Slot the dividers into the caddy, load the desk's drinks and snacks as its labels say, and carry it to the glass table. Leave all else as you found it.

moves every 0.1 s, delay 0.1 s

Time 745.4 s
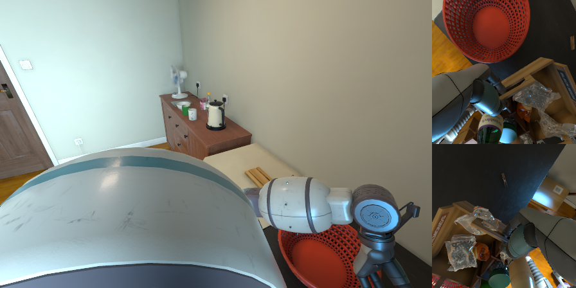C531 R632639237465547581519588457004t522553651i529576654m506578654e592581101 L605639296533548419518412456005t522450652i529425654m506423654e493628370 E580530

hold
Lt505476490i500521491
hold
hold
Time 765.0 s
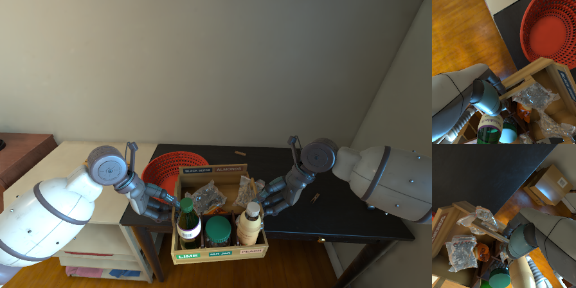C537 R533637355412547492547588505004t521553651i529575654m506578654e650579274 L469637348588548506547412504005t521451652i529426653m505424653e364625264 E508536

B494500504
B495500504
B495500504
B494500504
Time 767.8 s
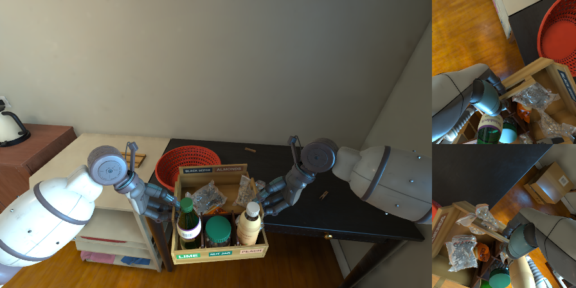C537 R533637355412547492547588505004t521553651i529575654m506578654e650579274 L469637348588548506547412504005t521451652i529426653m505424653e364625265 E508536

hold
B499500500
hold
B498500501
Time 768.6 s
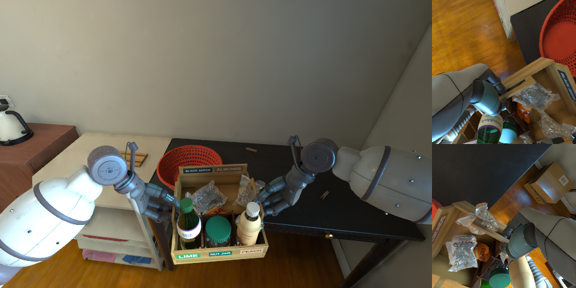C536 R533637355412547492547588505004t520552651i529575654m506578654e650579275 L469637348588548506547412504005t521451652i529426653m505424653e364626265 E508536

B496500503
B496500503
B496500503
B496500503
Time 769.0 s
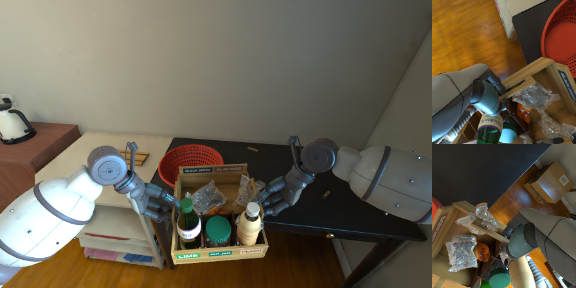C536 R533637355412547492547588505004t520552651i529575654m506578654e650579274 L469637348588548506547412504005t521451652i529426653m505424653e364625265 E508536

B496500503
B495500503
B495500503
B495500503
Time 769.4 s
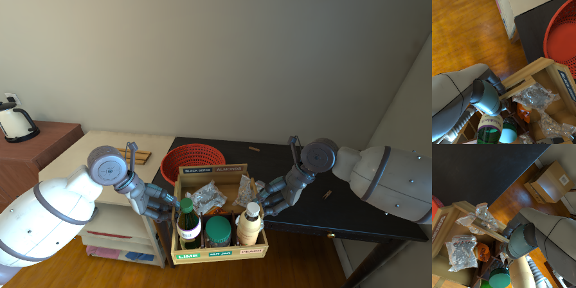C537 R533637355412547492547588505004t520552651i529575654m506578654e650579274 L469637348588548506547412504005t521451652i529426653m505424653e364625264 E508536

B495500504
B494500504
B494500504
B494500504
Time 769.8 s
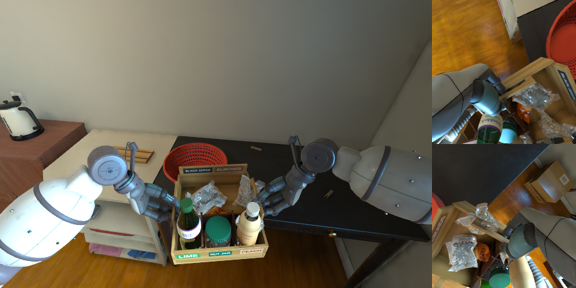C537 R533637355412547492547588505004t520552651i529575654m506578654e650579274 L469637348588548506547412504005t521451652i529426653m505424653e364625264 E508536

B495500504
B494500504
B494500504
B494500504
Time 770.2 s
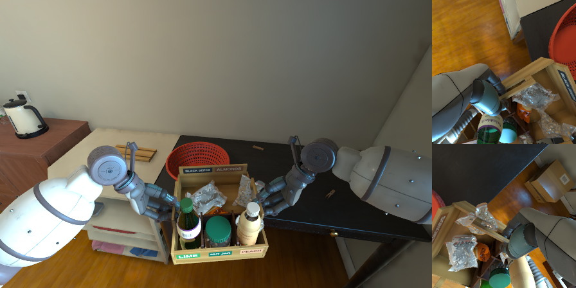C537 R533637355412547492547588505004t520552651i529575654m506578654e650579274 L469637348588548506547412504005t521451652i529426653m505424653e364625264 E508536

B495500504
B495500504
B494500504
B494500504
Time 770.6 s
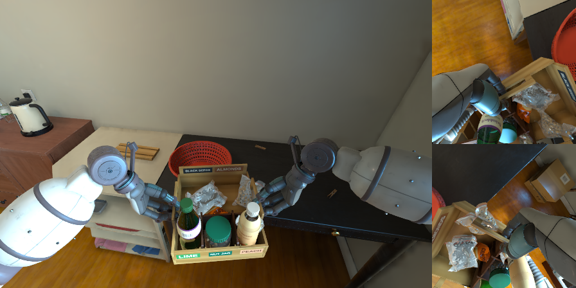C537 R533637355412547492547588505004t520552651i529575654m506578654e650579274 L469637348588548506547412504005t521451652i529426653m505424653e364625264 E508536

B495500504
B495500504
B495500503
B495500503
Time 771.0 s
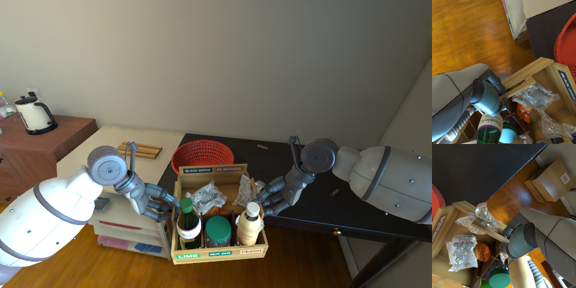C536 R533637355412547492547588505004t520552651i529575654m506578654e650579274 L469637348588548506547412504005t521451652i529426653m505424653e364625265 E508536

B496499503
B496499503
B496500503
B496500503
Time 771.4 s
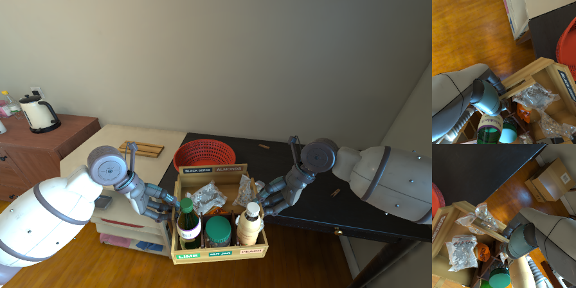C537 R533637355412547492547588505004t520552651i529575654m506578654e650579274 L469637348588548506547412504005t521451652i529426653m505424653e364625265 E508536

B497500502
B497500502
B497500502
hold
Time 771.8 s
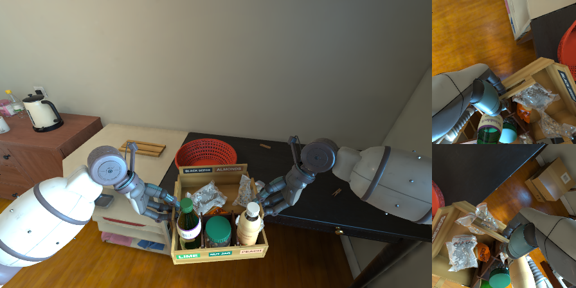C537 R533637355412547492547588505004t520552651i529575654m506578654e650579274 L469637348588548506547412504005t521451652i529426653m505424653e364625265 E508536

B498500501
hold
Rt506526488m500487495 B499500501
hold
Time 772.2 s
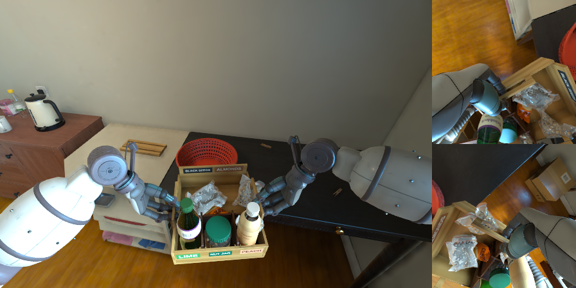C536 R533637355412547492547588505004t520552651i529575654m505578654e650579274 L469637348588548506547412504005t521451652i529426653m505424653e364625265 E508536

hold
B498500501
B496500502
B496500503
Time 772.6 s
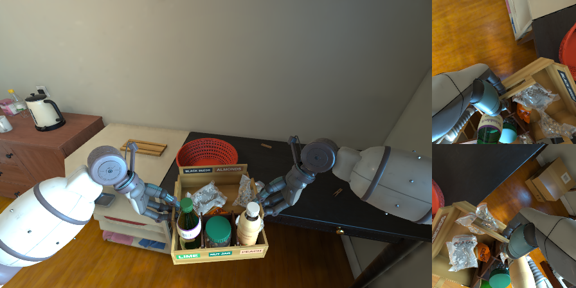C537 R533637355412547492547588505004t520552651i529575654m505578654e650579274 L469637348588548506548412504005t521451652i529426653m505424653e364625264 E508536

hold
hold
B499500501
B498500501
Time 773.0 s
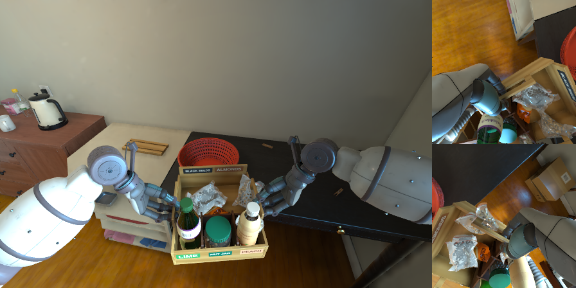C536 R533637355412547492547588505004t520552651i529575654m505578654e650579275 L469637348588548506547412504005t521451652i529426653m505424653e364626265 E508536

B497500502
B497500502
B496500503
B495500503
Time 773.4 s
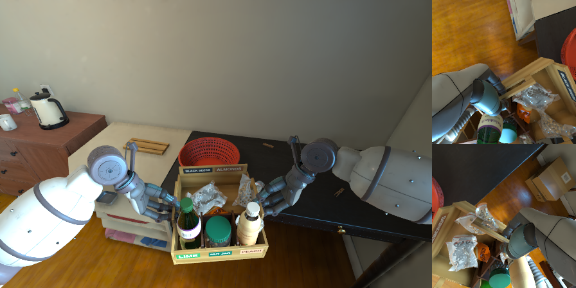C536 R533637355412547492547588505004t520552651i529575654m505578654e650579274 L469637348588548506547412504005t521451652i529426653m505424653e364625265 E508536

B495500503
B495500504
B495500504
B495500504
